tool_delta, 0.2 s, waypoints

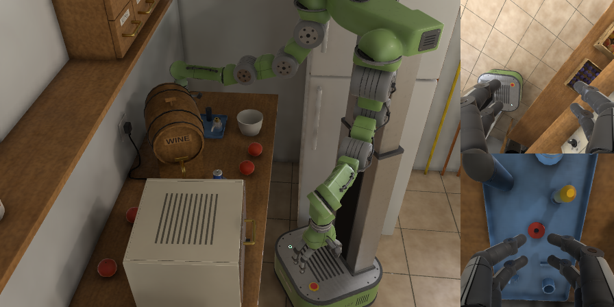R -260 1231 1719, 1 100 0, -7 0 -100, 29, tips 19 -22 147, 18 23 146, -18 23 146, -18 -23 147. L 217 1154 852, 0 100 0, -90 0 -43, 106, tips 18 61 147, 18 -61 147, -18 -61 147, -18 60 146. Base. Camera 1286, -3 65 76, 100 4 0

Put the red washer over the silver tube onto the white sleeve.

R499499532500500500501t500500500i500500500m500500500r500499500 L500500500500500500499t500500500i500500500m500500500r500500500 B500500500
